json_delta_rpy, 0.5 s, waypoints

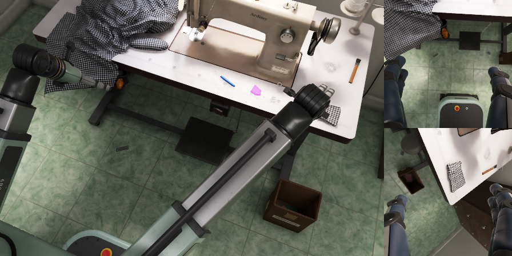R 742 -491 918, 52 -17 -84, 80 -25 55, 126, tips 0 -75 146, 12 74 147, -12 74 147. L 589 170 922, 47 0 -88, 0 -100 0, 126, tips 0 75 145, 12 -74 147, -12 -74 147. Camera 147 -354 1716, 45 18 -87, 38 -93 0

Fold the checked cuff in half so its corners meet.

{"right": {"position": {"x": -6.9, "y": 5.5, "z": 8.3}, "rotation": {"roll": 0.2, "pitch": 0.9, "yaw": -0.2}, "thumb": {"thumb_x": 0.0, "thumb_y": -0.1, "thumb_z": -0.1}, "index": {"index_x": 0.0, "index_y": 0.4, "index_z": -0.1}, "middle": {"middle_x": 0.0, "middle_y": 0.1, "middle_z": -0.1}}, "left": {"position": {"x": -0.1, "y": 0.0, "z": 0.1}}}
